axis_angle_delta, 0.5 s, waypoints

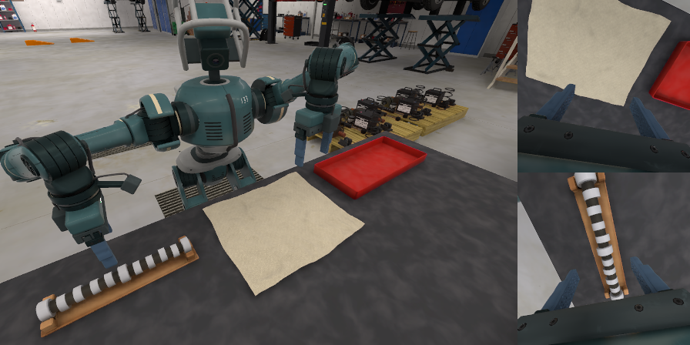R 394 -422 132, 0 1 -100, 100 -1 0, 82. L 462 59 223, 0 0 -100, -12 99 0, 88. Base. Camera 818 -335 525, -69 45 -57, 54 84 1

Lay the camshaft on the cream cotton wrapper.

right position: 0.0 0.0 -1.1; rotation: 0.53 -0.18 0.83 0.1; gripper: 7.0
left position: -7.3 4.7 -6.5; rotation: 0.00 0.01 1.00 34.3; gripper: 3.4
base: 0.0 0.0 0.0
